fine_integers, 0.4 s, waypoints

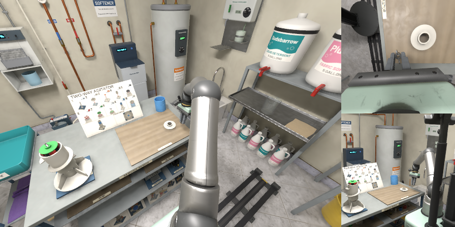R 527 -322 101, -9 23 -97, 100 6 -8, 17. Base. Camera 4 105 735, 64 -41 -65, -54 -84 0
52707,-32225,10123,-20097,-21077,-1563,1667,0,0,0

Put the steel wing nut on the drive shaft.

55937,-19443,16829,-16063,-24710,-786,42,-1,-2,-1
